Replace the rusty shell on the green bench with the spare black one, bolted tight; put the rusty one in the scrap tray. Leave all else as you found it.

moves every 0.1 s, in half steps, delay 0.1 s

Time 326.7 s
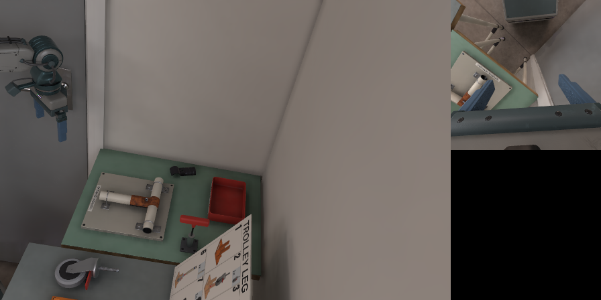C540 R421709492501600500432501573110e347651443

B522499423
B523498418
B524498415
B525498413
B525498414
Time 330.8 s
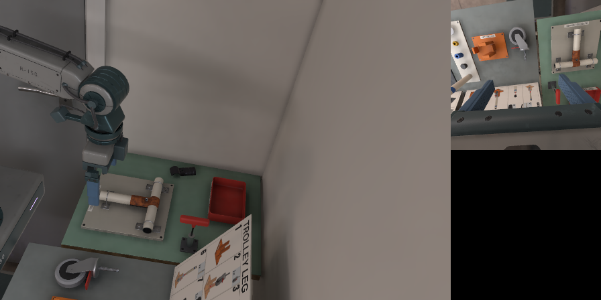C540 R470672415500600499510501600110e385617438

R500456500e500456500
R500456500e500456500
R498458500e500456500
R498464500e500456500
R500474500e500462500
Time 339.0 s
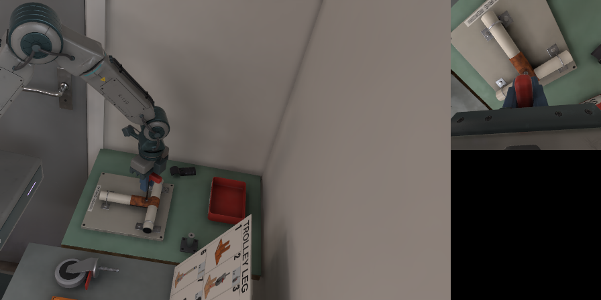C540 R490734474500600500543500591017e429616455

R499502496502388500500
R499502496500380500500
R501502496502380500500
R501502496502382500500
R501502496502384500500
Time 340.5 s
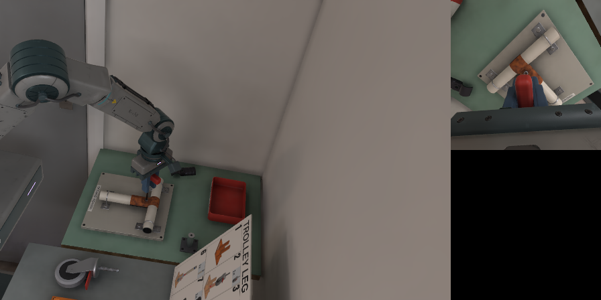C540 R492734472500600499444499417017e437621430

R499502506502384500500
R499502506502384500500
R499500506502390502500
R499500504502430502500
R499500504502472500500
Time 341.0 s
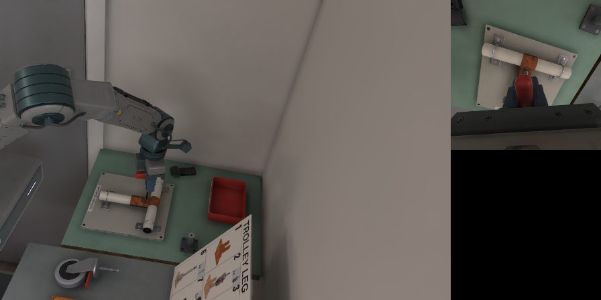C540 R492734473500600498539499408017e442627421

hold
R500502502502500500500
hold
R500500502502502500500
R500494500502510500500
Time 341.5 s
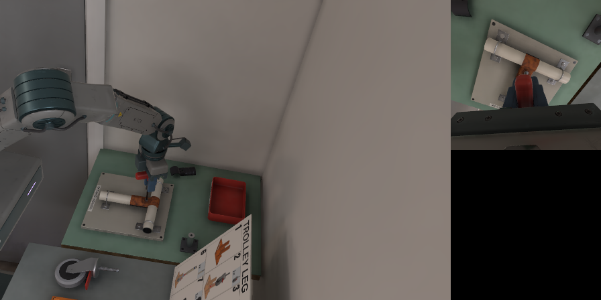C540 R492734473500600499543499410017e443628419

R501486496500524500500
R501480496500560500500
R501482496500594500500
R501490496500614502500
R499496494498618502500
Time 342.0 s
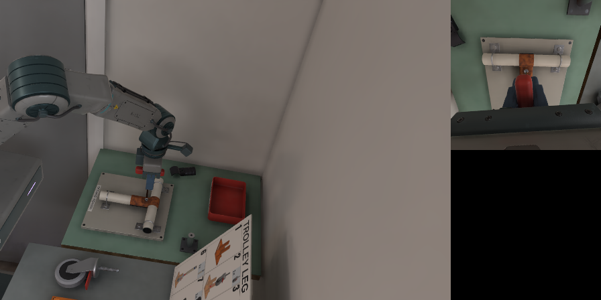C540 R493731473500600500495500400017e439624423

R497498493498618502500
R496500497498618500500
R496500497498618500500
R496500497498618500500
R496498499498618500500
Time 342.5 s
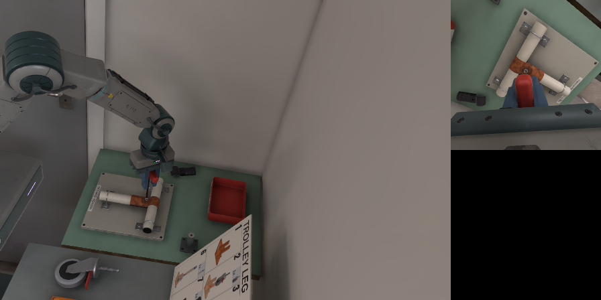C540 R492731472500600500411500455017e434619432

R496498499500618500500
R496500501500618502500
R496500499500618502500
R498500502498618500500
R495500503498618500500
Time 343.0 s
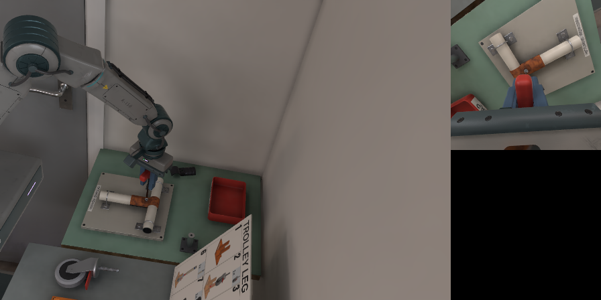C540 R491731472500600501417499555017e431616441

R497498506498618500500
R497498504500618500500
R499500504500618500500
R499500504500620500500
R501500504500620500500
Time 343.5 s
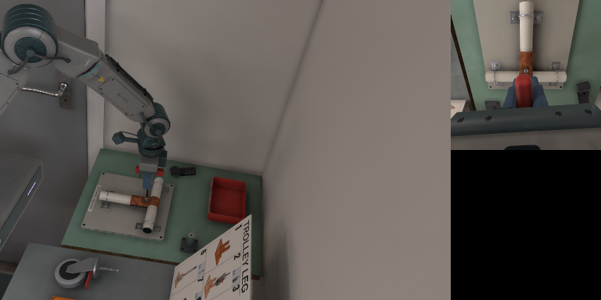C540 R490731473500600500507500600017e428615450

R501500504500618500500
R504500503498618500500
R504500501498618500500e497502526
R504500501500618500500
R504498499500618500500
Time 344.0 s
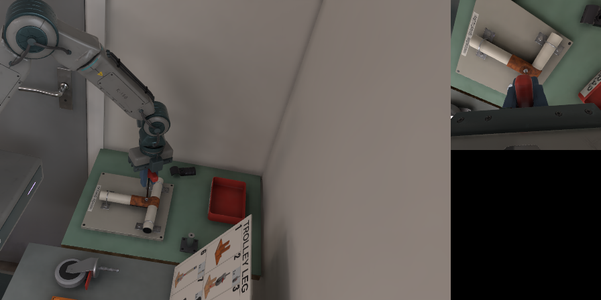C540 R491731474501600500590500543017e426615458

R504498501500618500500
R504500501498618500500
R505500497498618500500
R505500497500618500500
R503500496500618500500
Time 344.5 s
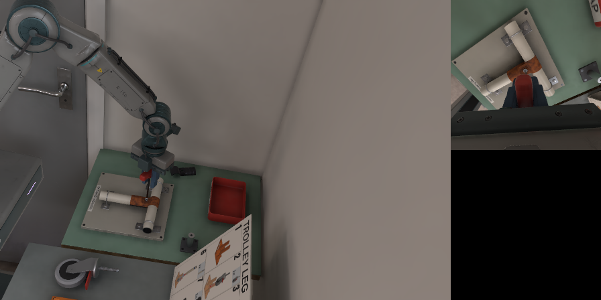C540 R492731474500600500582500443017e425616465

R501500496498610500500
R500498498498572500500
hold
hold
R500500500500500500500
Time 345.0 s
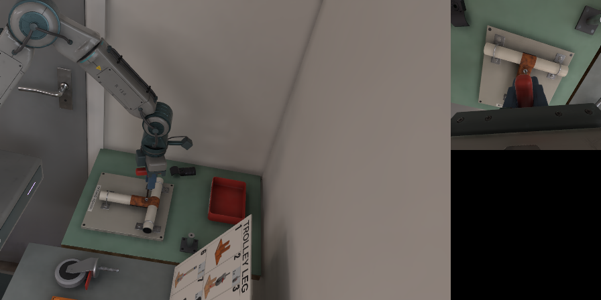C540 R492731473500600499532499405017e423618471

R500500500
hold
R498506500
R498510502
R498510502
R500506500
R500506500
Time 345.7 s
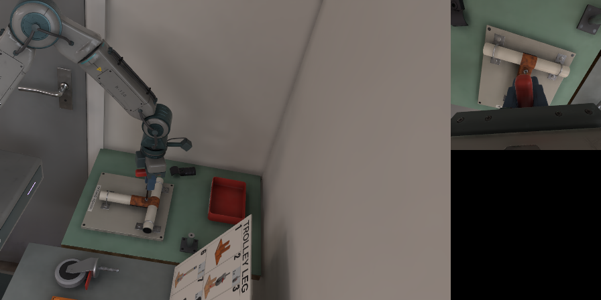C540 R492732474500600499532499405017e424618472

R500506500
R500506500
R498508498
R498506498500502500500
hold
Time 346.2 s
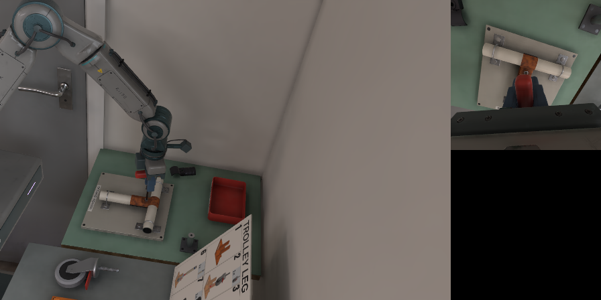C540 R492734474500600500532500405017e425619472

R500502498
hold
R500502498500492500500
R498502500500452500500
R498502502500408500500
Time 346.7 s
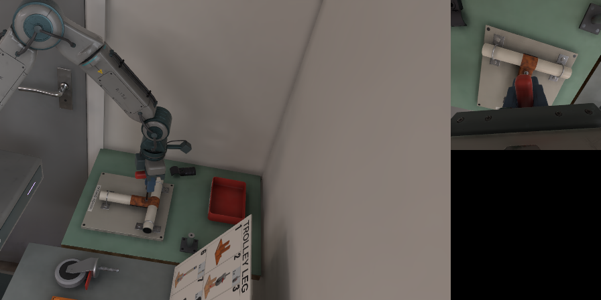C540 R492734474500600500533500406017e425619472

R498502502500384500500
R498502502500380500500
R496502501500380500500
R496502499500378502500
R496502499500378502500
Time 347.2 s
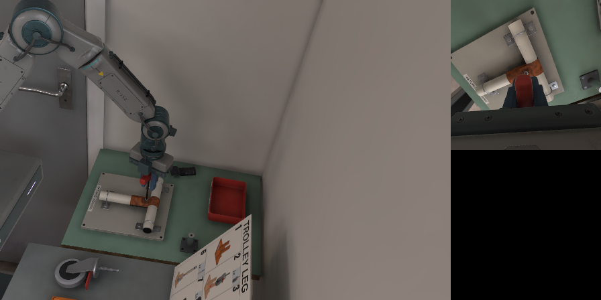C540 R491734474501600500596499470017e426617464

R496502497502378500500
R496502497502378500500
R496502497500378500500
R499502496500378500500
R499502496500380500500
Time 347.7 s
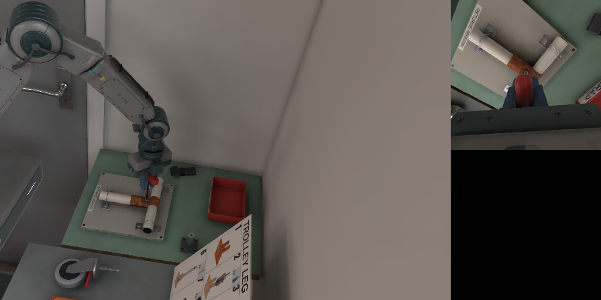C540 R490734474500600500571500570017e428616456

R499502496500380500500
R501502496500378500500
R501502494500378500500
R503502494502378500500
R503502496500380500500
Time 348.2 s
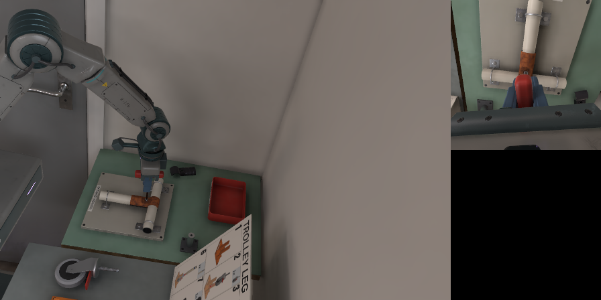C540 R490734473500600500473500596017e431616447

R503502496500380500500
R503502496500378500500
R505502497502378500500
R504502499502378500500e518516457
R504502499502378498500
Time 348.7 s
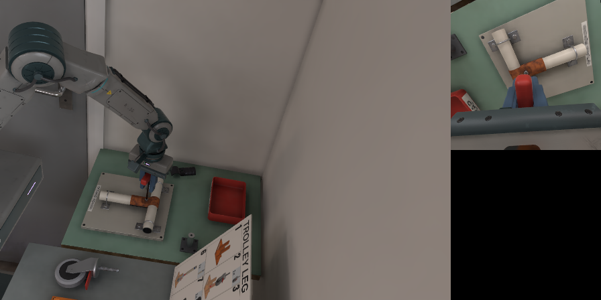C540 R491734472500600500403500523017e434618438

R504502501502380498500
R504502501500380498500
R504502503500378500500
R502502502500378500500
R502502502502378500500
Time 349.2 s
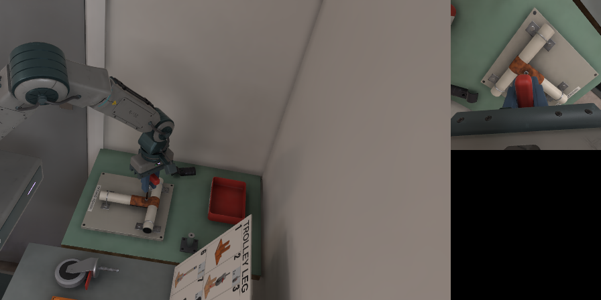C540 R492734472500600500433500426017e438622428

R502502502502380500500
R500502502502380500500
R499502504502386500500
R500502502500426500500
R500502500500470500500
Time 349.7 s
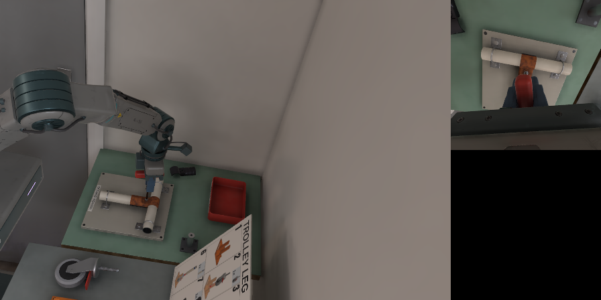C540 R493734473500600500538500408017e443629417

hold
hold
R500494498500510500500
R500488498500524500500
R501488496498560500500
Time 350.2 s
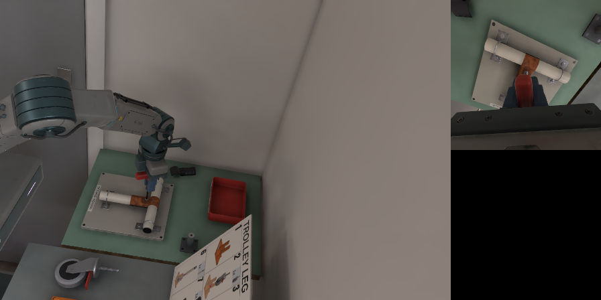C540 R493734473500600500541500409017e443629416

R501494496498594500500
R500498498498614500500
R499498496500618502500
R499500496500618502500
R498500498498618500500
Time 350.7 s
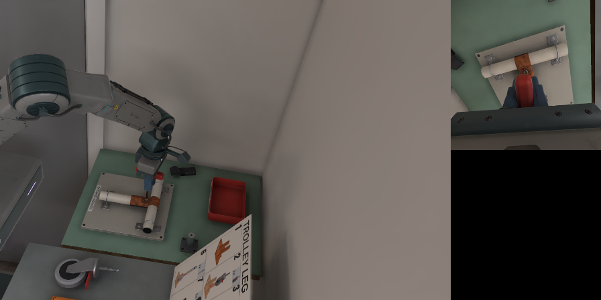C540 R492732472500600500464500407017e439623424

R496500499498618500500
R494498499498618500500
R496500497500618502500
R496498499500618500500e489488528
R496500501498618500500
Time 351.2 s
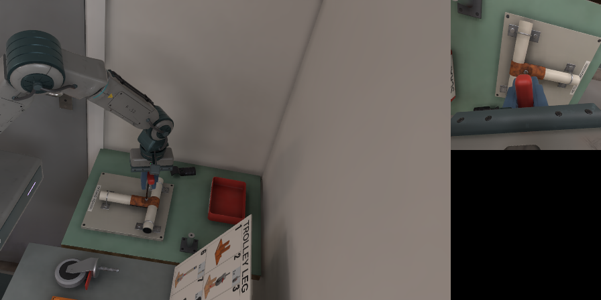C540 R492732472500600500401500485017e434619434

R496498499498618502500
R496500501500618502500
R497500504500618500500
R497500504498618500500
R497500504498618500500
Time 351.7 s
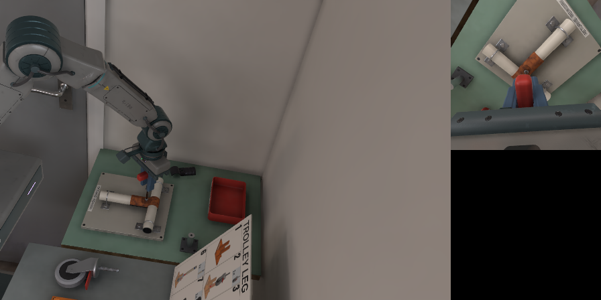C540 R491732472500600501438499578017e431616442

R499500504498620500500
R499498504500620500500
R501498504500618500500
R502500502500618500500
R502500502498618500500
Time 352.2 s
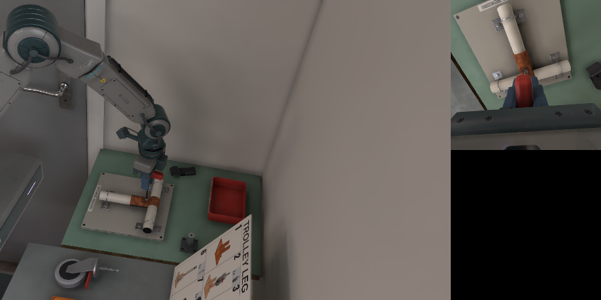C540 R490732473500600500547500588017e428615453

R504500503498618500500
R504500503500618500500
R504500501500618500500
R504498501500618500500
R504498501498618500500
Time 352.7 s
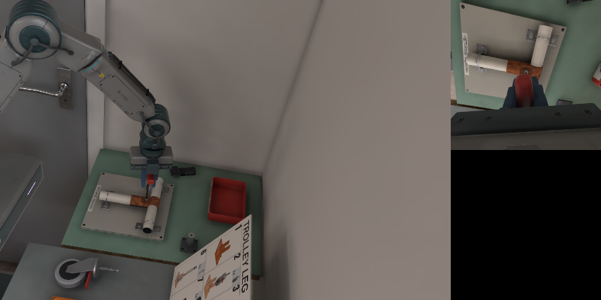C540 R491732474500600500599500513017e427616460

R504500499498618500500e493506525
R503500496498618500500
R503500494498618500500
R502498498500610500500
R500500498500572498500
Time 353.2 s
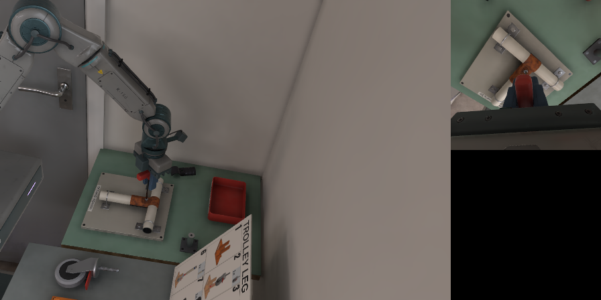C540 R492732474500600500560500420017e425617467

R500502498
R498504500500504500500
R500504500
R500508498
R500508498500500500500
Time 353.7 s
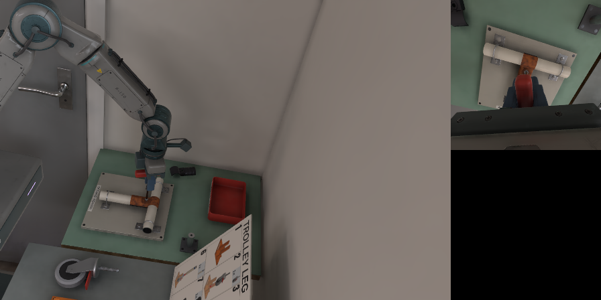C540 R492733474500600500532500405017e424618470

R500506500
R500502500
hold
hold
R500502502500454500500
R498502502500406500500
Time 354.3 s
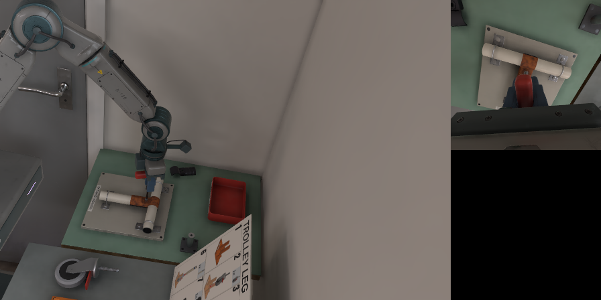C540 R492734474500600500532500405017e425618470

R498502502500380500500
R496502501500378500500
R496502501500378502500
R496502499500380502500
R496502499502380502500
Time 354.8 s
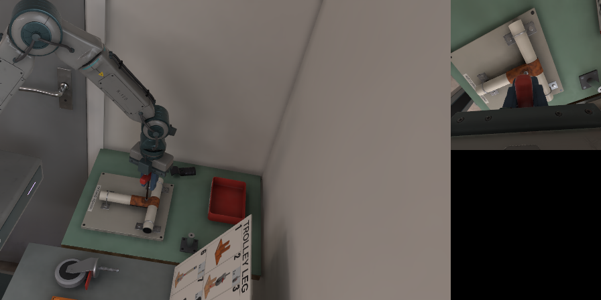C540 R491734474501600499596499471017e427617463

R496502497502378500500
R496502497502378500500
R496502497500380500500
R497502495500380500500
R499502496500378500500
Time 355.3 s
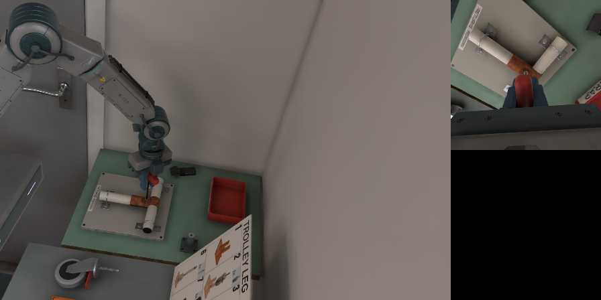C540 R491734474500600500572500570017e429616454

R499502494500378500500
R501502494500380500500
R501502494500380500500
R501502494500378500500
R503502496500378500500
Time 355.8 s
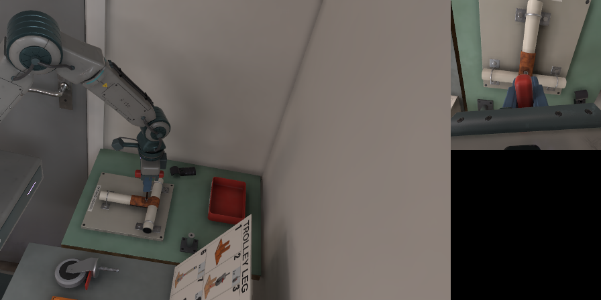C540 R490734473500600500474500596017e431616446

R503502496500380500500
R505502497502380500500
R505502497502378500500
R504502499502378500500e518514455
R504502499500380498500
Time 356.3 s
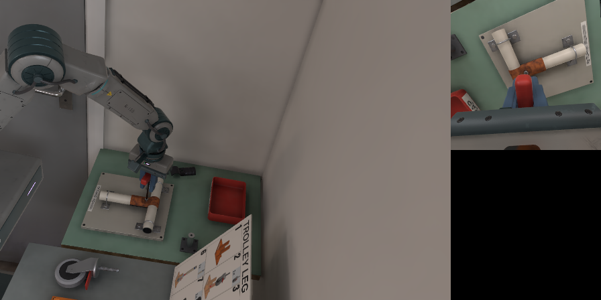C540 R491734472499600500401499512017e435619434

R504502501502380498500
R504502501502380498500
R504502503500378500500
R502502502500378500500
R502502502502380500500
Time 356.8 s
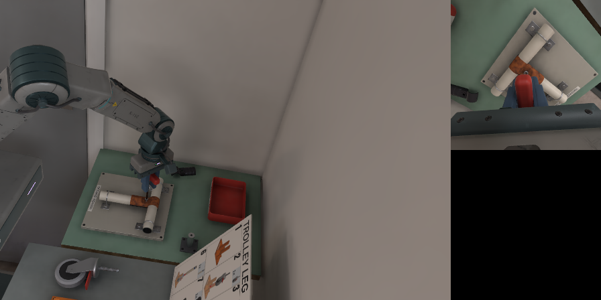C540 R492734472500600499442499419017e440624425

R502502502502380500500
R500502502502380500500
R500502502502386500500
R500502502502426500500
R500502500
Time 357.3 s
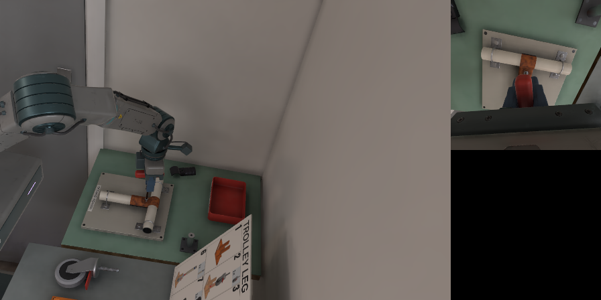C540 R493734473500600500531500405017e443629416

hold
R500502500500500500500
R500500500
R500494500500508500500
R500488498498524500500
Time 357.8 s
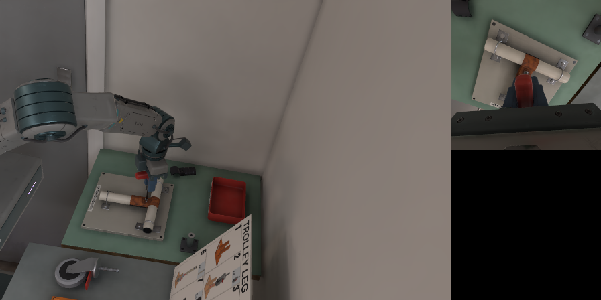C540 R493734473500600500543500410017e444631415

R500488498498560500500
R500494498498596500500
R501498496500614500500
R499498496500618500500
R497500495498618500500e484478534
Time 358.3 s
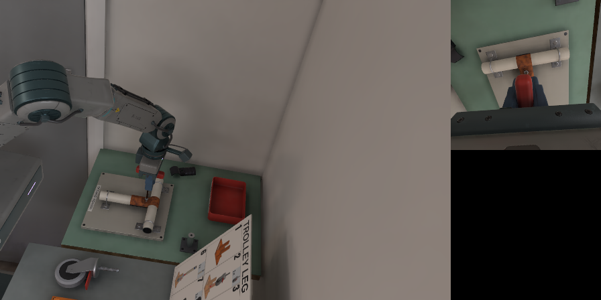C540 R493732472500600500474500403017e440625421

R496500497498618502500
R496500497498618502500
R496498497500618500500
R496498499498618500500
R496500499498618500500
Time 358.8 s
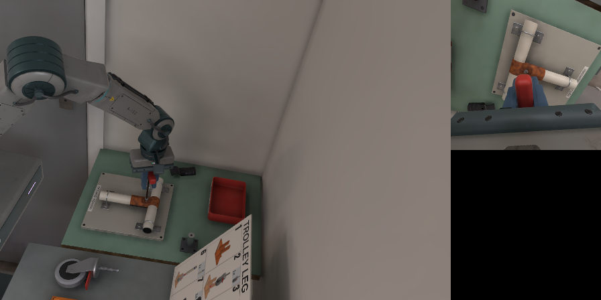C540 R492732472500600500403500475017e436620430

R496500499498618500500
R496500501500618500500
R496498501500618500500
R497500504500618502500
R497500504500618502500
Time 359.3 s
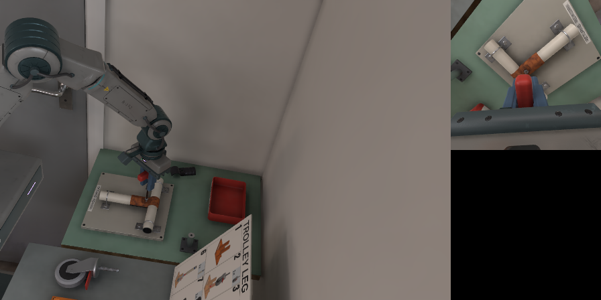C540 R491732472500600500430500571017e432616440

R497500504498618500500
R499500504498618500500
R499498504500618500500
R502498502500618500500
R502500502498618500500
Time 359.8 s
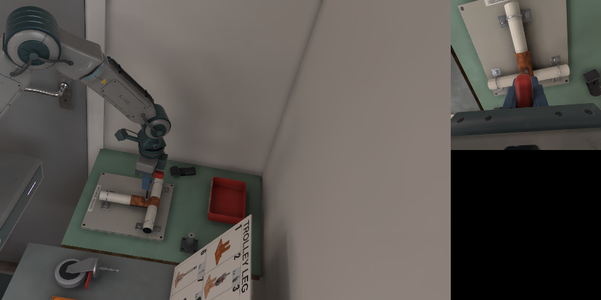C540 R490732473500600500527500596017e429615449

R503500505498618500500
R504500503500618500500
R504498501500618500500e494502523
R504500501498620500500
R504500501498620500500
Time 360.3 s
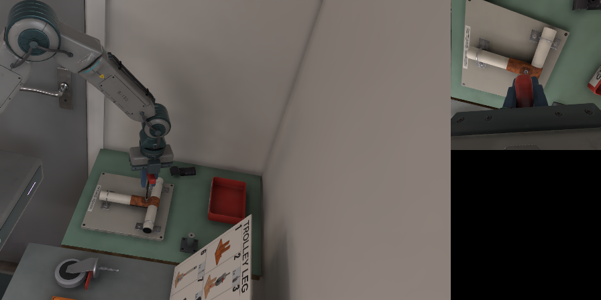C540 R491732474500600500599500513017e427616458

R502500500498618500500
R502498498500618500500
R505500497500618500500
R503500496498618500500
R503500496498610500500
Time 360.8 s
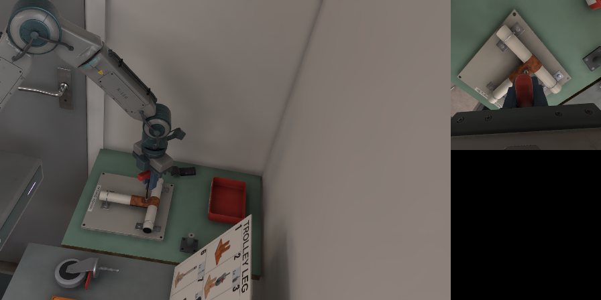C540 R492732474500600500568500427017e425617465

R500500498498572498500
hold
R500504500500504500500
R500504500
R500508500
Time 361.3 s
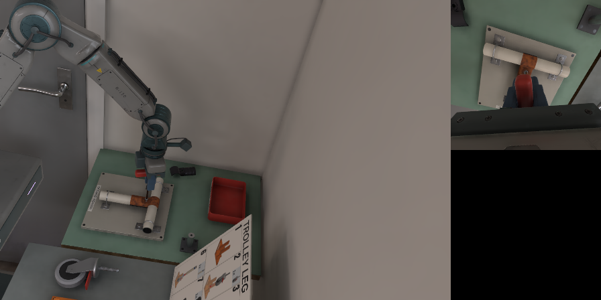C540 R492732474500600500532500405017e424618469

R500508500500500500500
R500506500
hold
hold
R500502500500452500500
R498502502500406500500
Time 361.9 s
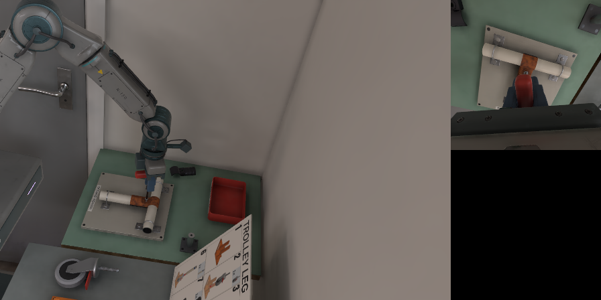C540 R492734474500600500532500405017e425618470

R498502502502382500500
R496502501502380500500
R496502501500378500500
R496502499500378500500
R496502499500378502500
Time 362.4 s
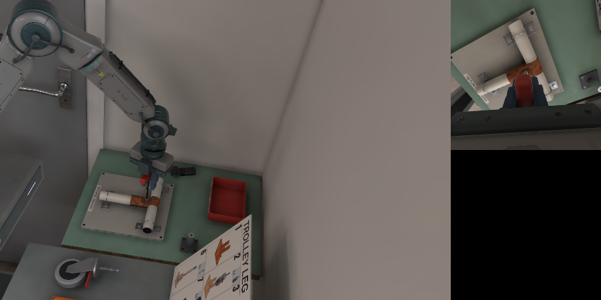C540 R491733474501600500596499471017e426616462

R496502497502378502500
R496502497500378500500
R496502497500380500500e511500459
R497502495500380500500
R499502496502378500500
